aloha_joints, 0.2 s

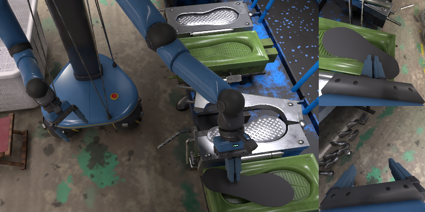R joints -23 -3 113 15 -74 159, 482 11 632, 44 45 -78, 70 -71 -1, 94. L joints 27 69 31 18 -63 152, 824 521 851, 65 2 -76, 3 -100 0, 8. Torso joints 433. Camera 1068 266 1661, -53 8 -84, 15 99 0
[0.465, 1.206, 0.537, 0.308, -1.102, 2.660, 0.08, -0.397, -0.051, 1.970, 0.256, -1.289, 2.770, 1.00, 0.433]

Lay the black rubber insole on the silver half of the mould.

[0.446, 1.204, 0.542, 0.300, -1.123, 2.668, 0.09, -0.395, -0.050, 1.968, 0.257, -1.289, 2.769, 1.00, 0.433]
